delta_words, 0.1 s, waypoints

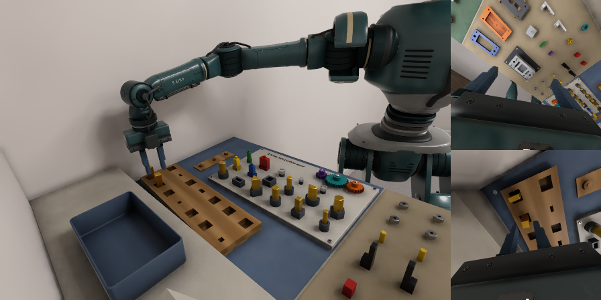R -224 340 611, 1 100 2, 86 -2 52, 31. L 475 150 194, 0 100 0, -95 0 30, 110. Base. Camera 420, -4 44 90, 100 8 0

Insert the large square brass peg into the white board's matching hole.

R down 23 tipaway 0 L up 1 B500500500
